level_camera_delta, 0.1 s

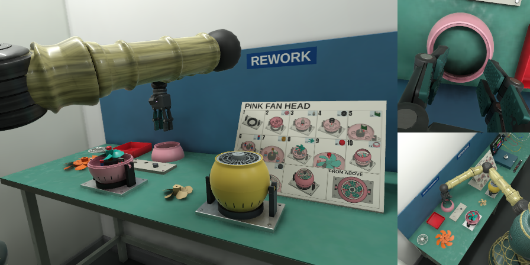R -179 217 1175, 0 100 -1, -77 0 64, 50. Base. Camera 366, -1 21 98, 100 7 0

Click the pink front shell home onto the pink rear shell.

R495531502501497500500 B500500500
